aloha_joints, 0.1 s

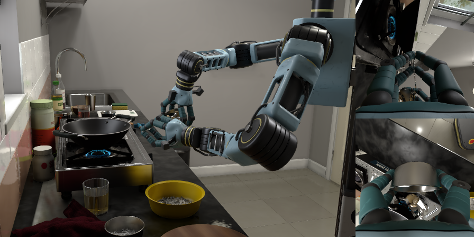R joints 78 10 -88 87 -119 93 105, 498 7 182, 28 -13 -95, -84 45 -31, 72, tips 19 -43 131, 19 45 131, -19 47 131, -19 -45 131. L joints 9 51 -53 117 116 47 114, 520 171 193, 99 -15 0, 3 17 99, 0, tips 18 6 131, 19 -6 131, -19 -7 130, -19 6 130. Torso joints 811. Camera 10 1209 493, 36 -91 -22, -93 -37 2
[0.151, 0.887, -0.930, 2.040, 2.022, 0.818, 1.996, 0.00, 0.018, 0.006, 0.131, 0.019, -0.006, 0.131, -0.019, -0.007, 0.130, -0.019, 0.006, 0.130, 1.364, 0.175, -1.541, 1.525, -2.082, 1.616, 1.834, 0.64, 0.019, -0.043, 0.131, 0.019, 0.045, 0.131, -0.019, 0.047, 0.131, -0.019, -0.045, 0.131, 0.811]

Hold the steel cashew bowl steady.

[0.152, 0.879, -0.932, 2.040, 2.024, 0.820, 1.989, 0.00, 0.019, -0.015, 0.120, 0.019, 0.025, 0.108, -0.019, 0.022, 0.111, -0.019, -0.017, 0.116, 1.364, 0.186, -1.541, 1.538, -2.082, 1.617, 1.836, 0.51, 0.019, -0.028, 0.130, 0.019, 0.022, 0.129, -0.019, 0.023, 0.129, -0.019, -0.021, 0.129, 0.811]
